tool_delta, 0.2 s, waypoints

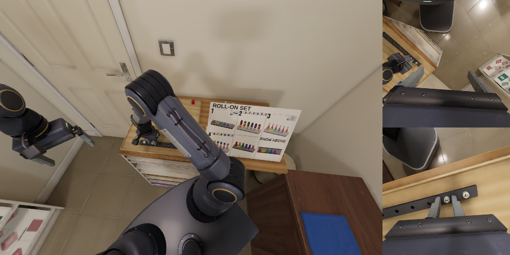R -227 711 391, 0 100 0, -95 0 30, 27. L -390 416 191, 0 100 0, -82 0 -58, 110. Base. Head -35 55. Camera 740, 0 82 57, 100 0 0

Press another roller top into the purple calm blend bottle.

R500500500500500500473 L500500500500500500500 B500500500 E502499
